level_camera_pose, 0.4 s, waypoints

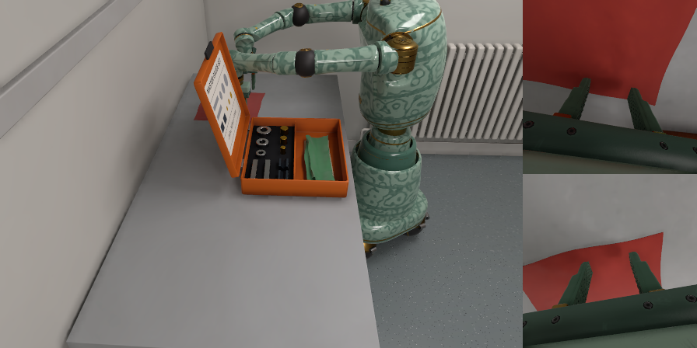R -87 821 1650, 0 100 0, 99 0 -16, 53. L -118 824 1438, 0 100 0, 99 0 -16, 54. Base. Camera 861, -2 62 78, 100 2 0
R478705662500600500599500484053 L471706609500600500599500484054 B500500500

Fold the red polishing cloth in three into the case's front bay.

R478711662499600500599501484053 L470712609500600500599500484054
